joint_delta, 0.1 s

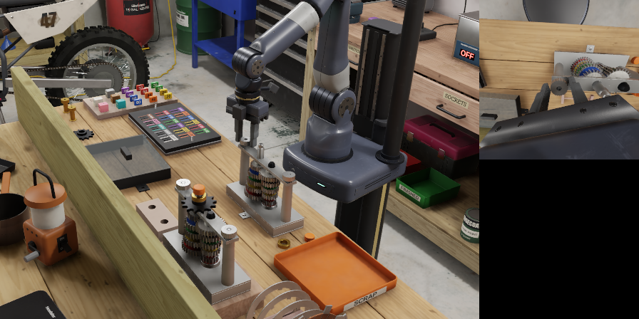R joints 4 11 105 0 64 166, 387 -22 172, 0 0 -100, -17 99 0, 40. Torso joints 514. Base. Camera 1420 1095 959, -59 -65 -49, -75 66 3

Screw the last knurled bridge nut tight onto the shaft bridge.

R499500500499499332500 B500500500
